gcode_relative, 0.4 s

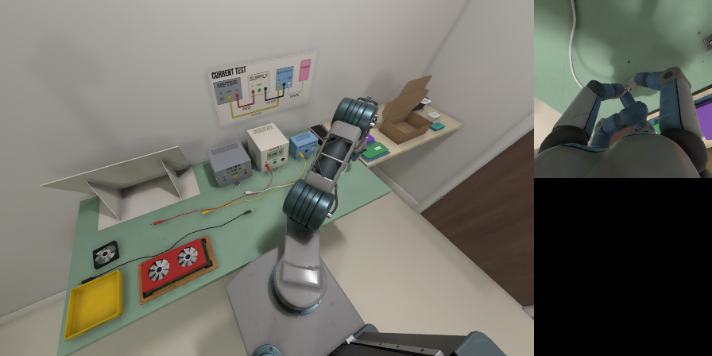R 401 -528 54, -6 -1 -100, 10 -100 0, 0, tips 0 -11 158, 39 0 157, 0 6 155, 23 0 98. Base. Head -28 51. Camera 7 128 737, 55 -29 -78, -46 -89 0

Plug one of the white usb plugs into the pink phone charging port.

G91 G1 X0.3 Y-0.1 Z-16.6 A0.6 B-8.5 C0.0 S0.0
